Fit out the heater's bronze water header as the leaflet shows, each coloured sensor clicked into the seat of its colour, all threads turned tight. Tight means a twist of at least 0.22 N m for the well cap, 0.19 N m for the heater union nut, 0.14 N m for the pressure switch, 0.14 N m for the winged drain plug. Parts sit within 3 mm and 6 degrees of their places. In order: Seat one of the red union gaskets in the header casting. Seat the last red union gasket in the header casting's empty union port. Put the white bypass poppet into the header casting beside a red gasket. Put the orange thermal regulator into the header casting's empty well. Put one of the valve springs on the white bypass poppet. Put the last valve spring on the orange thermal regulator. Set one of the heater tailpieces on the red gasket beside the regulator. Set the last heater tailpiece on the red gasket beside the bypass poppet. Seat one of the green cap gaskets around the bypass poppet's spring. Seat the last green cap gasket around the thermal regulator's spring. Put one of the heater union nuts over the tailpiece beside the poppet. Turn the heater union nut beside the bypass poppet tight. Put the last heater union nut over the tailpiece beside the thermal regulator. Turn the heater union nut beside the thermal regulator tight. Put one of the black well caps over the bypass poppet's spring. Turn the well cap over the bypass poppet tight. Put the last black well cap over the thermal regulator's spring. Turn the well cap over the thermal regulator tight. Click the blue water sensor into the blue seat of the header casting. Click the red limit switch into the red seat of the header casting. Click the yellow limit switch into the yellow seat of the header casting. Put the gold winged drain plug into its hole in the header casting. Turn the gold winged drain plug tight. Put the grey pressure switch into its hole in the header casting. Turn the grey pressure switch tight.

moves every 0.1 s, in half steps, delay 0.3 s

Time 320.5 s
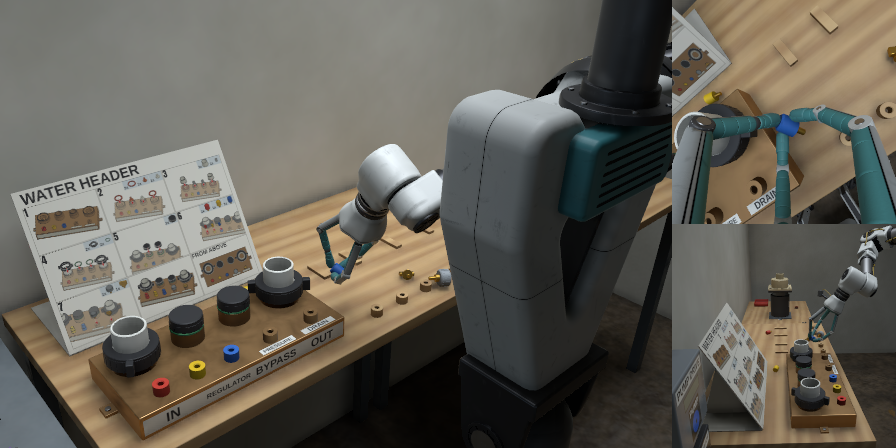C528 R499671524464582545577553465015t500489697i514506699m486506698e607584513

R398494369522488569500e448612450
R396498378520486567500e436608444
R396500386519486565500e429600441
R407506402517486558500e429584443
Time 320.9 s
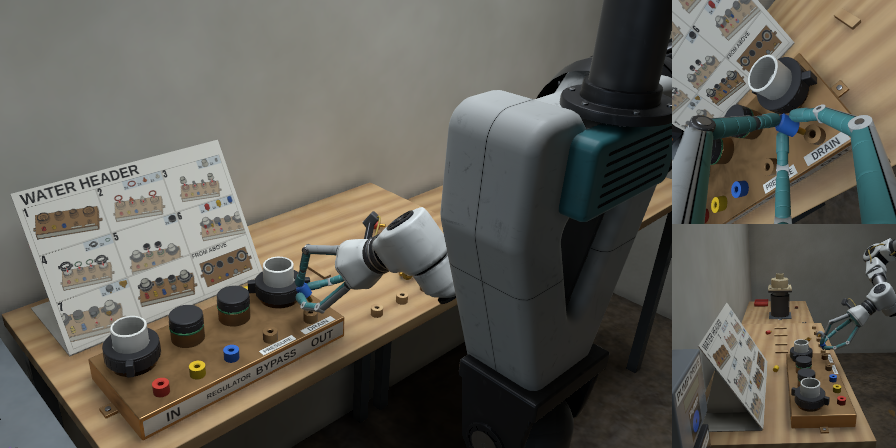C528 R483668502435556552552582476015t500489697i514506699m486506698e602602506

R421514415514488548500t500508498i474494490e432570447
R443524440510490535500
R466530462506494521500
R484524480
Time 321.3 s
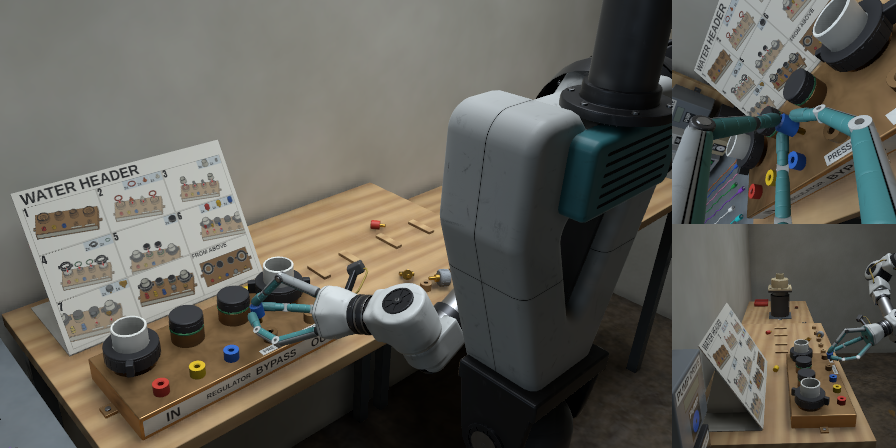C528 R466666484418525551522597488015t500489697i514506699m486506698e590618497

hold
Rm526493490
R499500498
hold
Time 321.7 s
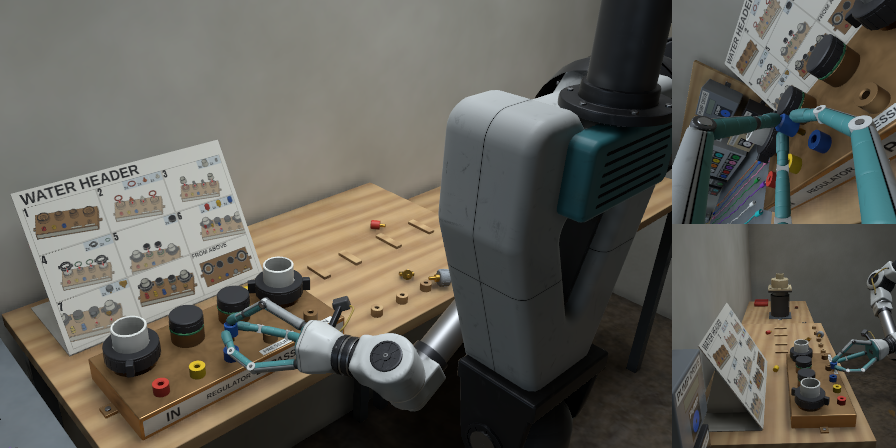C528 R460670478414513549510599492015t500490697i514506699m486506699e585622493

hold
Rt500507497
hold
R499504498502500501500
R499512498503498503500
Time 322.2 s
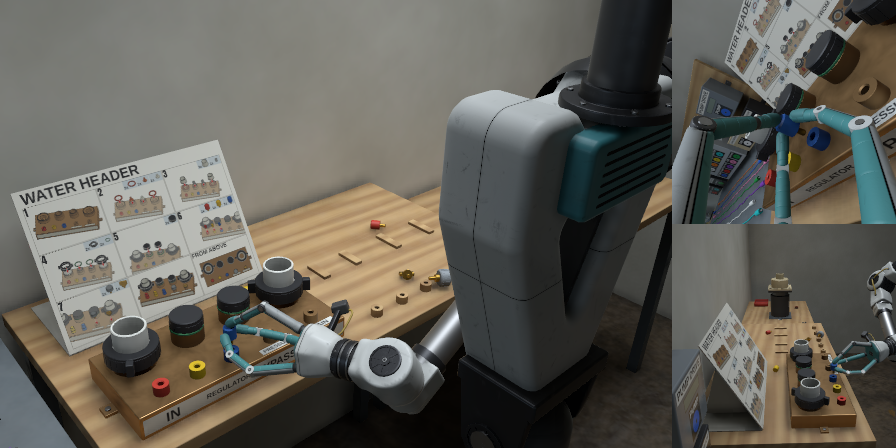C528 R460670478414513549510599492015t500490697i514506699m486507699e585623492

R499516498t500507498m526493489
R499514498
R499512498m527493489
R499510498
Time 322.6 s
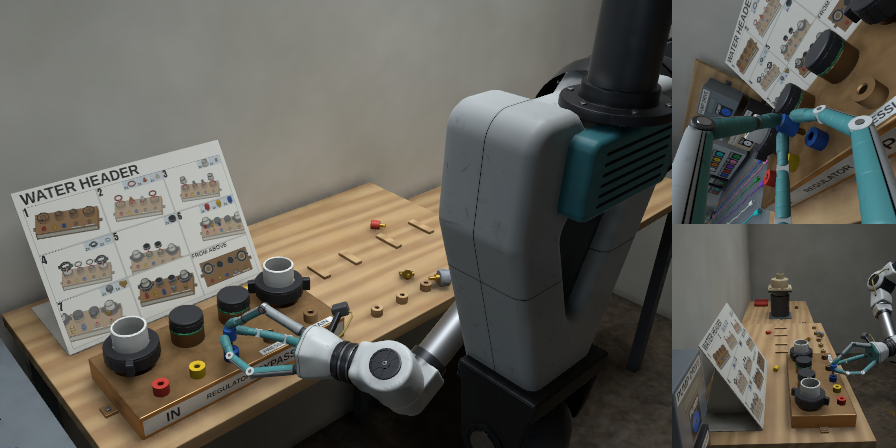C528 R460672478413511548509599493015t500490697i514506699m486507698e585623492

R501512498
R503510495
R503512495t500507498
R501510496
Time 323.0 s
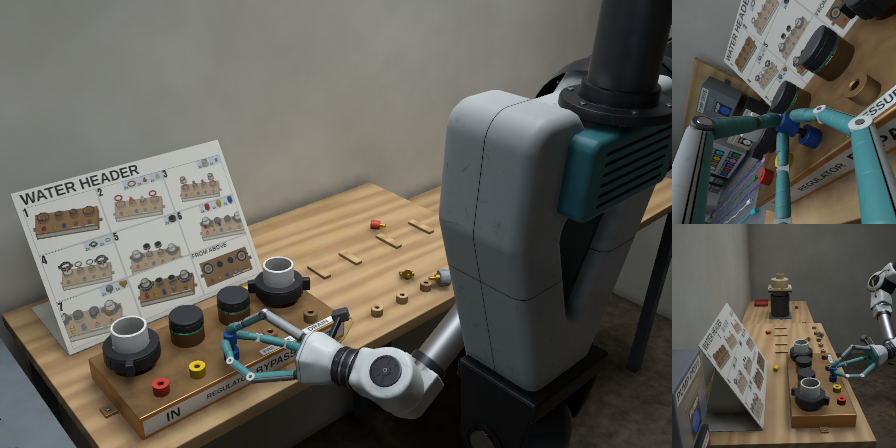C528 R460674478413511548509599493015t500489697i514506699m486507698e584624491

hold
hold
hold
hold
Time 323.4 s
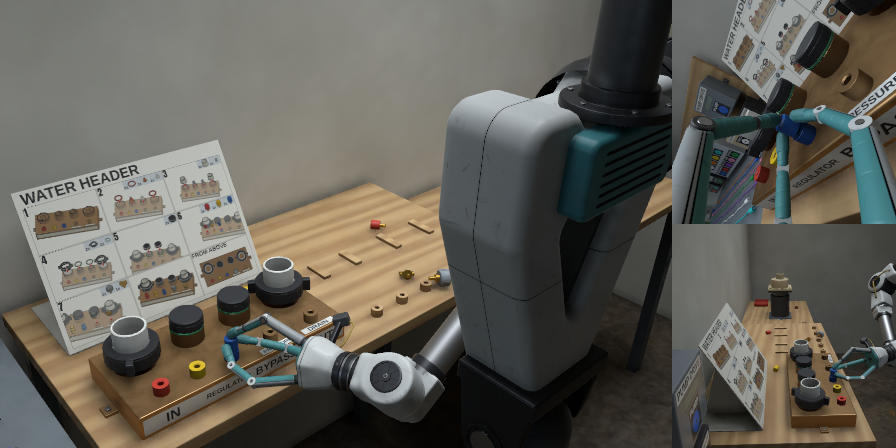C528 R460676478413511548509599493015t500490697i514506699m486507698e584624490

R501502498t500511496i468490486m533490485
R501508498t500524489i454481474m547481473
R501514498t500528487i449478470m552478469
R501522498i449479469m552478468
R501530498
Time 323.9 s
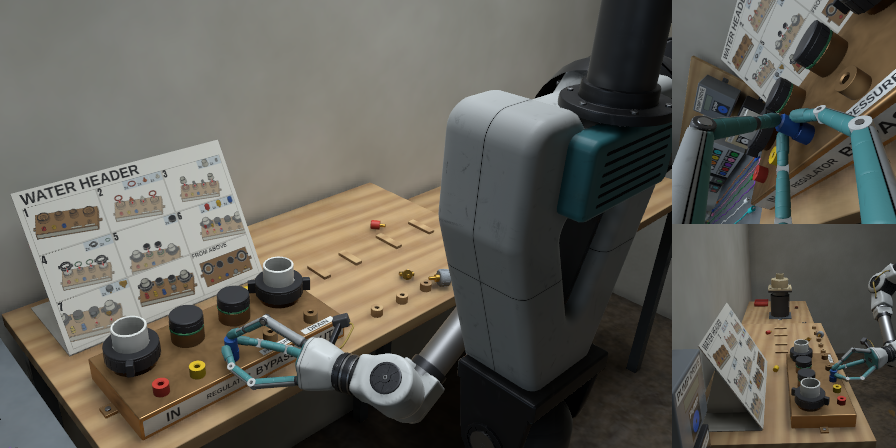C528 R460676478413511548509599493014t500490697i514506698m486507698e584624490

R501536498
R501538498m551482470
R501540498t500535483i453480472m547480473
R503538497
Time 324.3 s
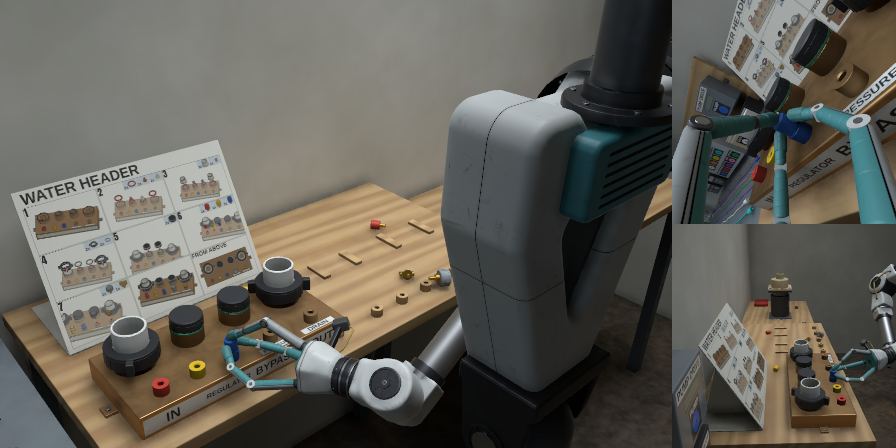C528 R460678478413509548507600494015t500486697i514501697m486501697e583626489

R501532498
R502514499e502496506
R502496499e506490513
R502486499e509486516
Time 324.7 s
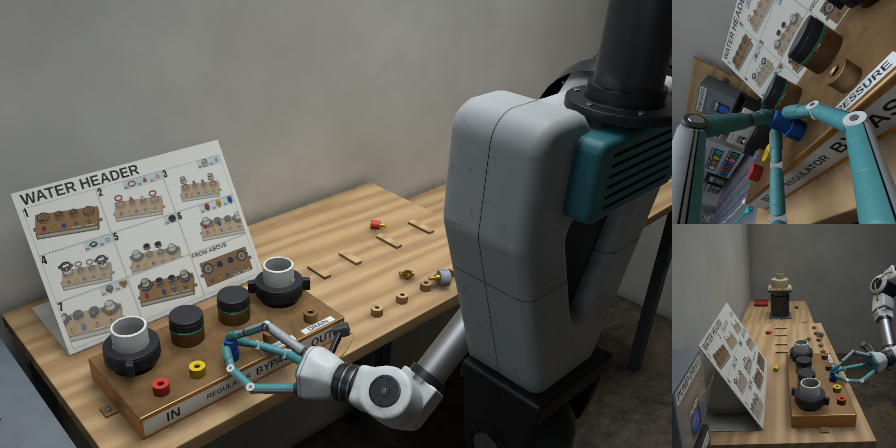C528 R460679478413508548506600494019t500481698i514495697m486496697e582626488

R503480497
R503482497t500536485i453481472m547481472
Rt500533486i452478470m548478470
hold
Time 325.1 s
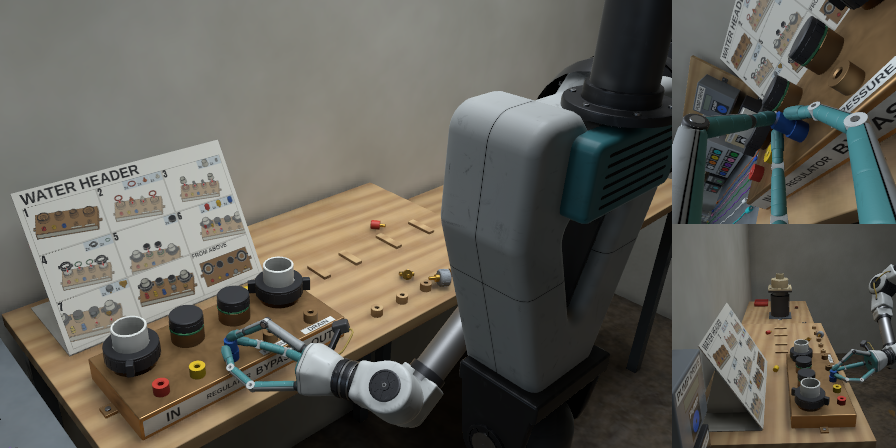C528 R460678478413510548508599493015t500486696i514499697m486500697e583625489

Rt500530487i452476469m548475469
hold
hold
R501494498t500515494i474486487m527486487
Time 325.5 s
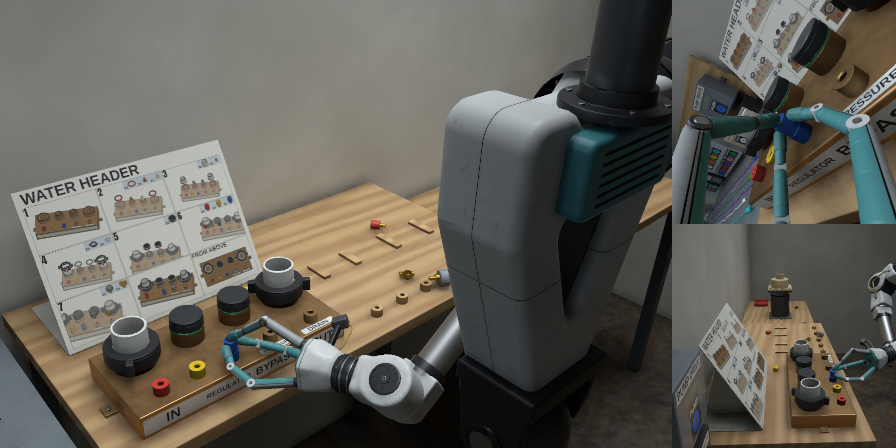C528 R460677478413512548509599493013t500489696i513502698m486503698e584624490

R501498498t500501500i500500501m500500501
Rt500499500i501500500m499500500
R501494498t500499500i501500500m499500500
R501484498t500499499i501500499m500500499
R505472496499502498500t500498500m499500500
R510452493495502489500t500489502i508507500m492507500
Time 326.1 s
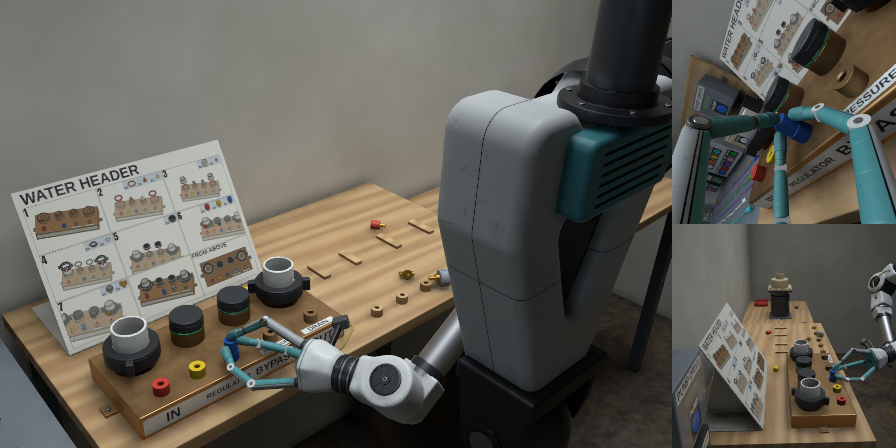C528 R460677478413511548509599493018t500487696i516504699m483504699e584624490

R516434489489502478500t500487503i509509501m490510500
R519414488482500466500t500489502i507508501m493509500e534450546
R521404486475500457500t500495502i503505501m498504501e526440553
R520402484471500450500t500497501
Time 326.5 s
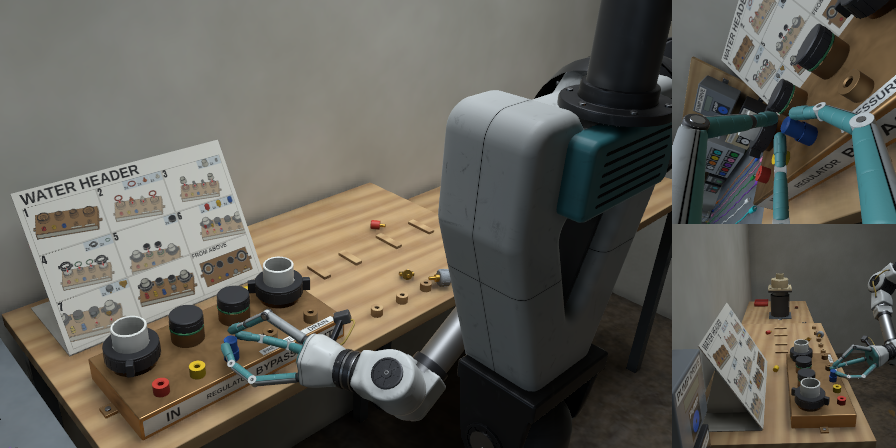C528 R461673478414514549512599491030t500480697i520508698m479508699e587622493

R520412482473498450500
R516440483481498462500
R511468486489498478500
hold
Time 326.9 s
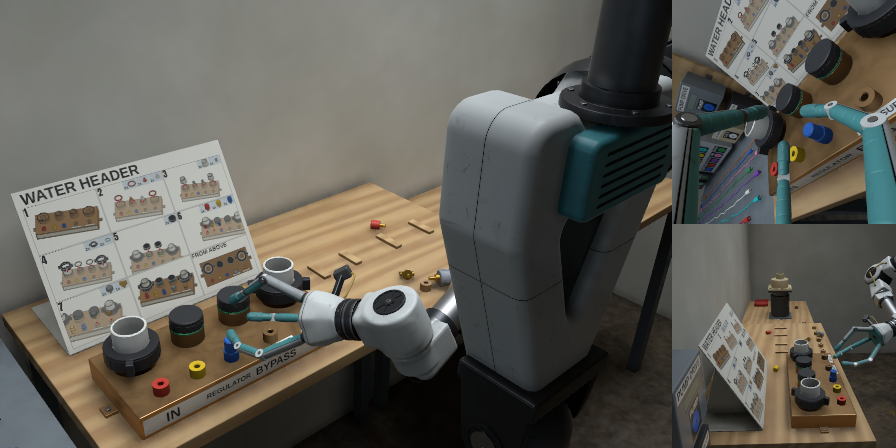C528 R465660476420540545534591478045t500471699i525514699m474515700e589613501

hold
hold
hold
R504498520t500505500i496498500m505498500
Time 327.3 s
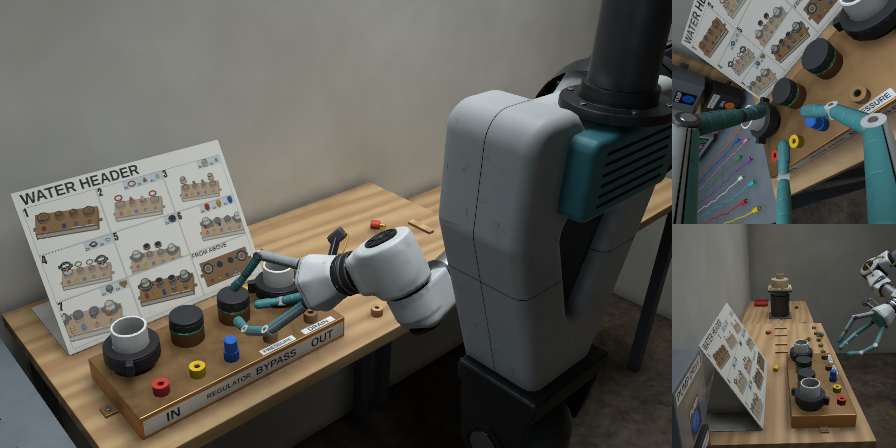C528 R467655474426553541546585473045t500471699i525514699m474515700e587610503

R509498545t500510498i488493497m513493497
R518498582t500501500i499499500m502499500
R526498611t500506499i493496498m508495498
R541498634t500498501i504502501m496502501
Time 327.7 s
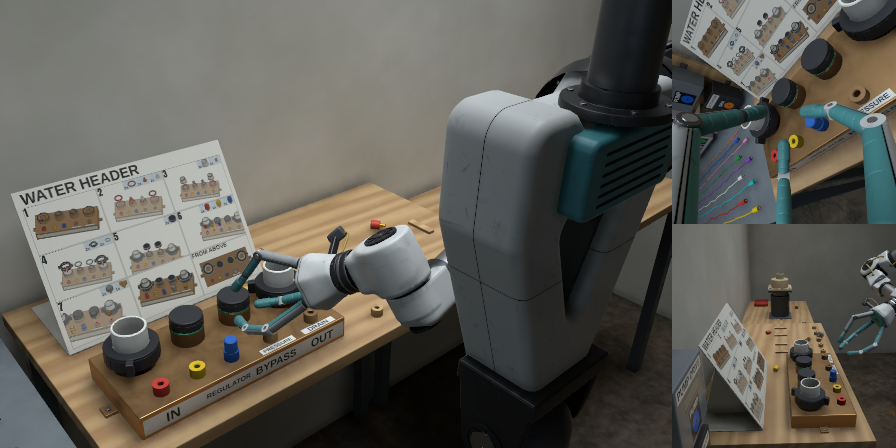C528 R467655477426553541546585473034t500476699i520512699m480512699e589609504

R556498644
R581496641
R600496629
R612496607e635418486
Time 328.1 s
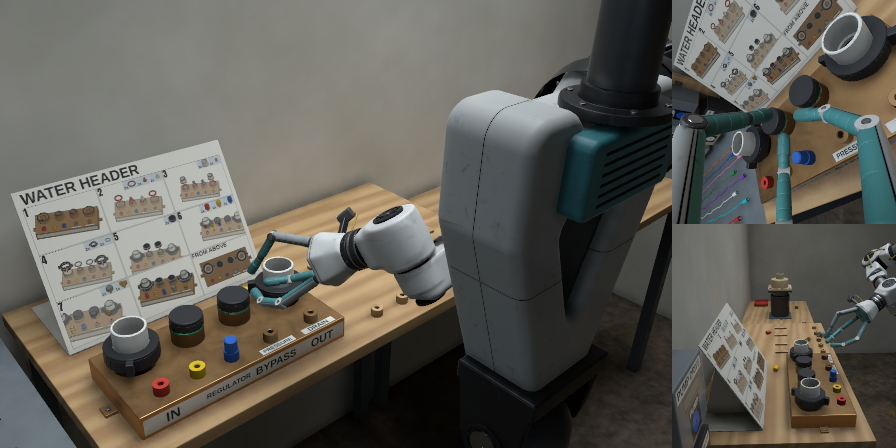C528 R473655497426554541546584473032t500477699i520511699m481511699e604599508

R612498586e624426476
R599496567e603436474
R581498549e582450474
R553498531
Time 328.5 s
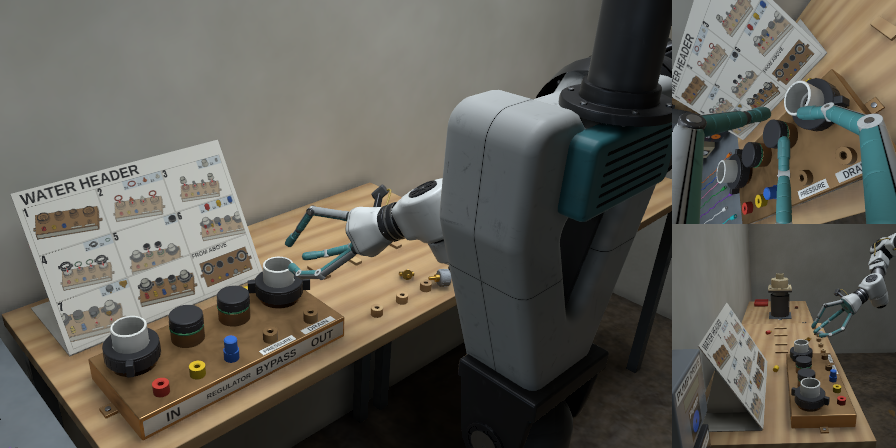C528 R490655516426553541546585473035t500476699i521512699m479512699e625586507

hold
hold
hold
hold
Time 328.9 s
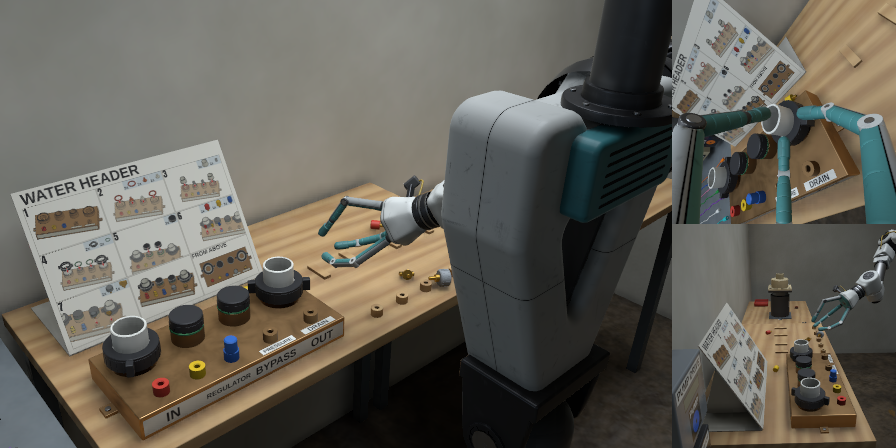C528 R500655523426553541546585473035t500476699i521512699m479512699e635580503

hold
hold
R497496497
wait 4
B505495500
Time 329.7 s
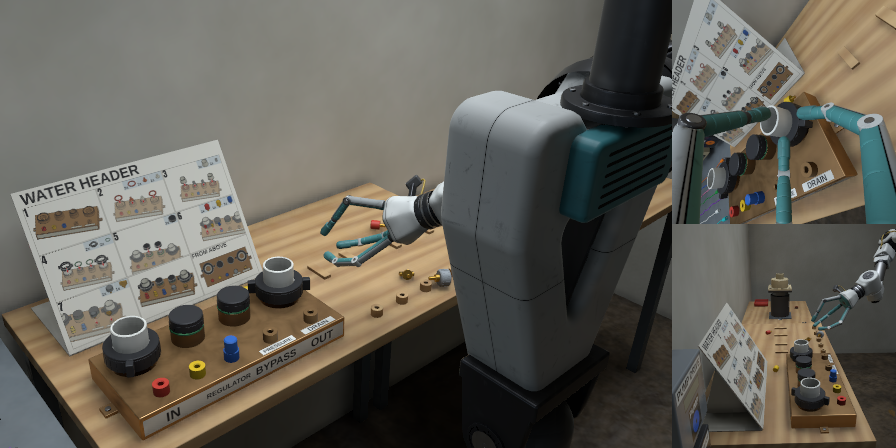C528 R500655523426553541546585473035t500476699i521512699m479512699e635580503

B514486500
B524475500
B532467500
B538460500
B542456499
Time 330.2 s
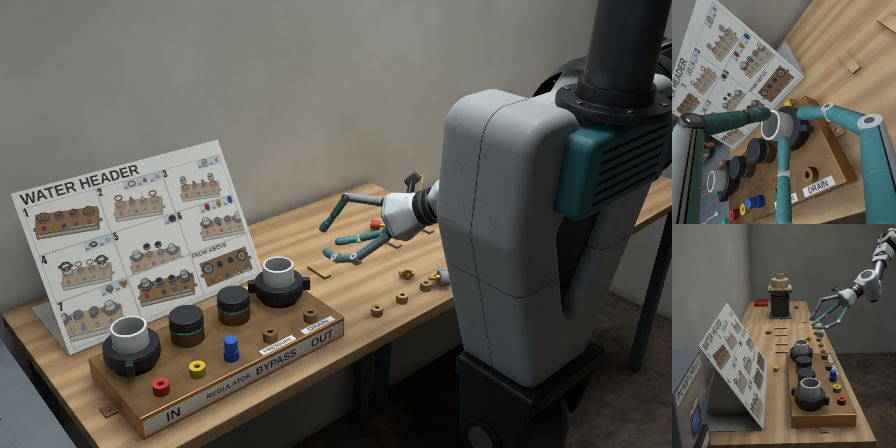C528 R500654529426553542546585473035t500476699i521512699m479512699e635580511

B544455499
B544457500
B540461500
B534466500
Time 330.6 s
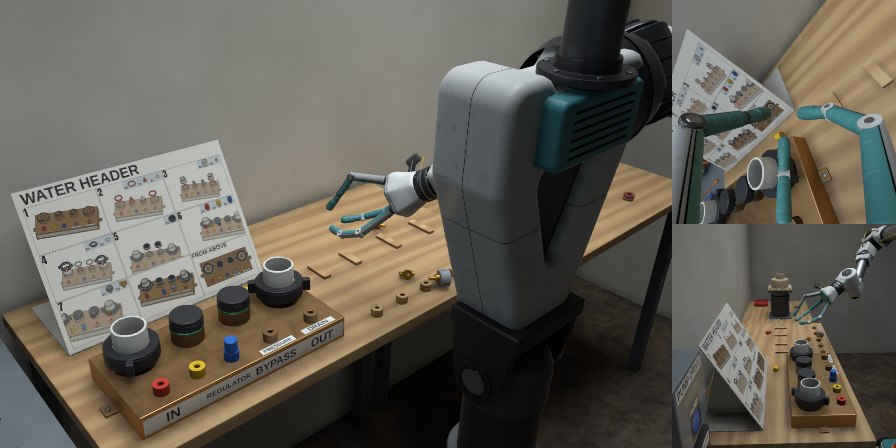C528 R504655556426553541546585472035t500476699i521512699m479512699e638579535

B527474500
B518483500
B508492500
hold
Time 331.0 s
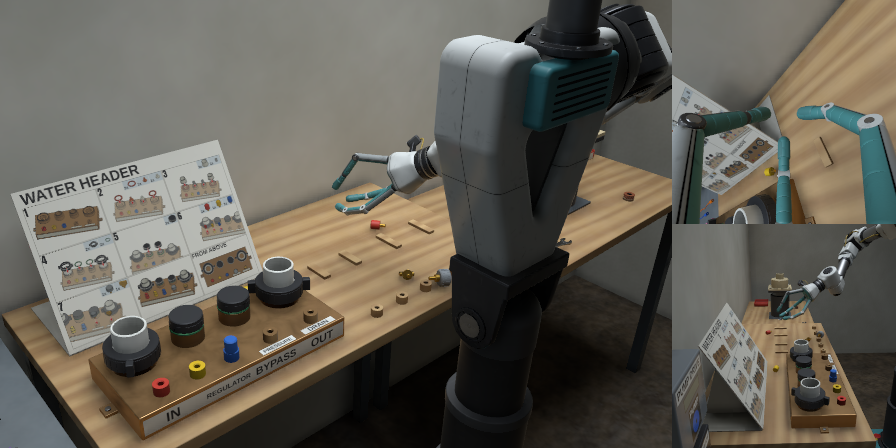C528 R505655577426553541546585472035t500476699i521512699m479512699e639580557

hold
hold
hold
hold
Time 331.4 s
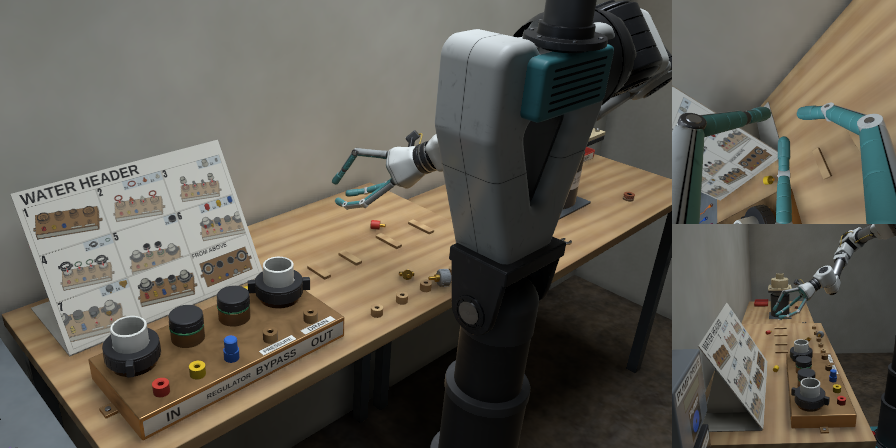C528 R505655579426553541546585473035t500476699i521512699m479512699e639580560

hold
hold
hold
hold
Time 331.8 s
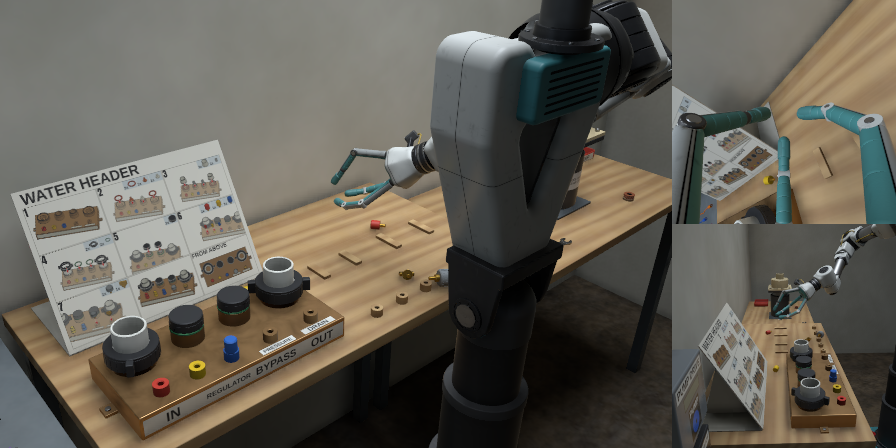C528 R505655579426553541546585473035t500476699i521512699m479512699e639580559

hold
R504502505469520509500
R506508515439540518500
R509512522415558525500
R509512524408566527500
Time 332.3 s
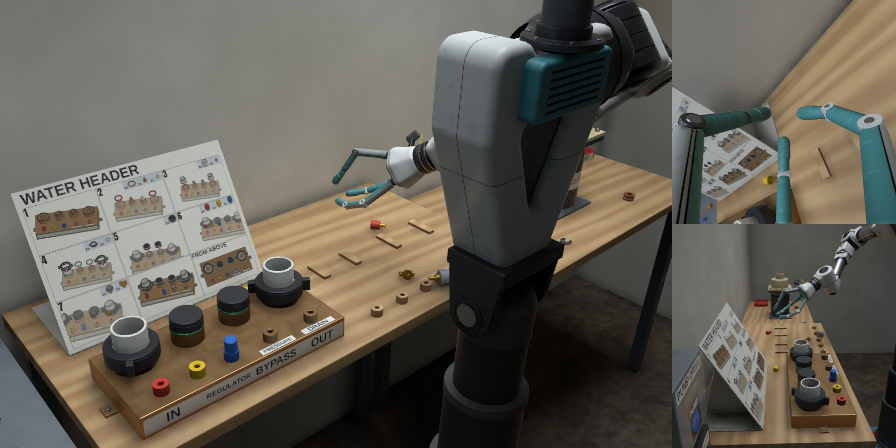C528 R505655580426554541546584472035t500476699i521512699m479512699e640580559

R511514522408572527500
R511514522409574524500
R511514522411578524500
R509512524412580521500
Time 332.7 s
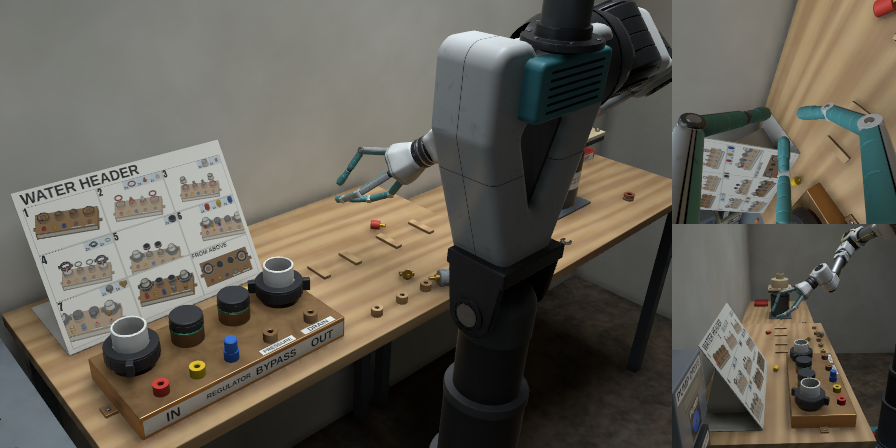C528 R507658583431562537519566427035t500476699i521512699m479512699e640579559

R509514524414582521500
R509514524416584518500
R509514524419586515500
R509514524421588515500e486494510
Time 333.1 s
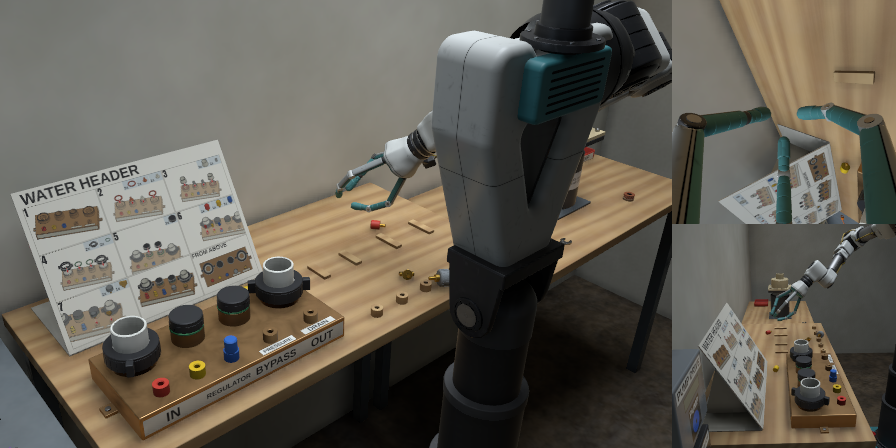C528 R509661587437571532475521405035t500476699i521512699m479512699e639580559

R509514522424592512500e482498511
R509514522426594511500
R509514522428596509500
R509514524429598508500
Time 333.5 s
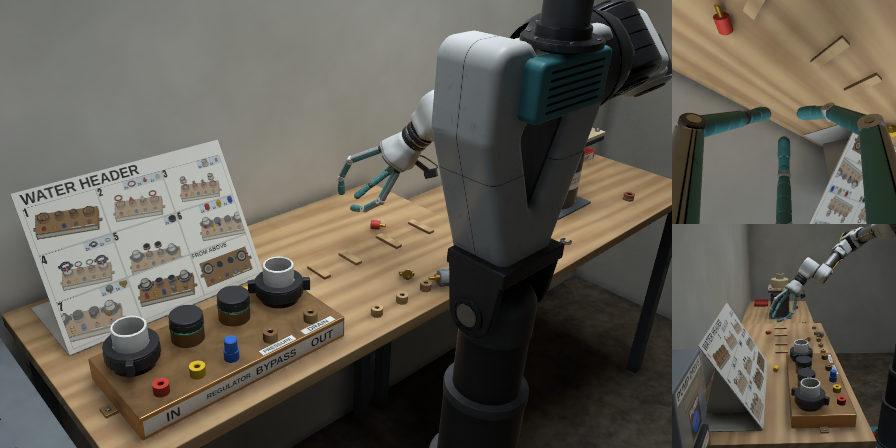C528 R511664591444579526434477429035t500476699i521512699m479512699e637580561

R509514524433600505500
R509514524435600504500
R509514524438602501500
R509516524440604501500
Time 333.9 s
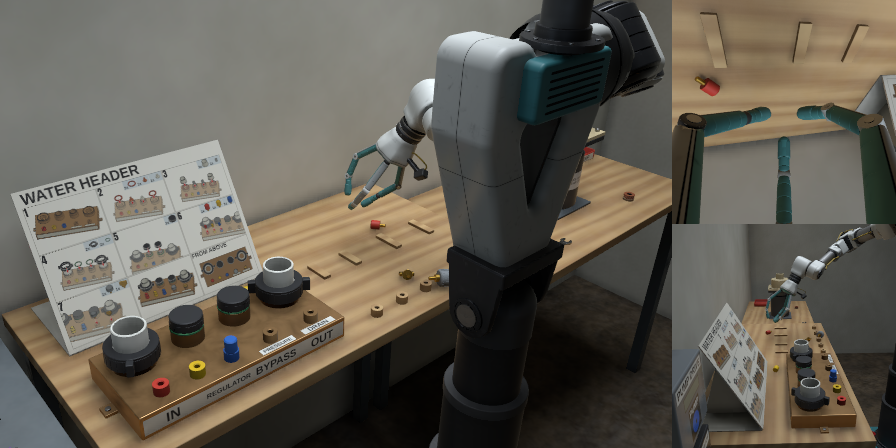C528 R513668595453586520412454487035t500476699i521512699m479512699e633581562

R509516522443606498500e467514509
R509516524447608497500e464512511
R509514524448610494500
R509514524452610491500
